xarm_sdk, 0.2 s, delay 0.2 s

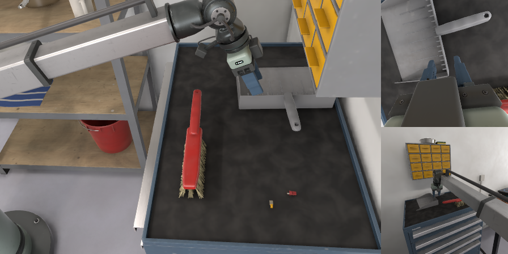R 732 863 91, 30 29 -91, 69 -72 0, 42. Camera 1136 344 644, -54 41 -74, 65 76 -6
arm.set_servo_cartesian([731.9, 863.1, 91.2, -179.8, -25.0, 43.8])
arm.set_gripper_position(379)

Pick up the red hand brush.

arm.set_servo_cartesian([709.3, 816.0, 120.9, -177.2, -25.7, 18.2])
arm.set_gripper_position(407)
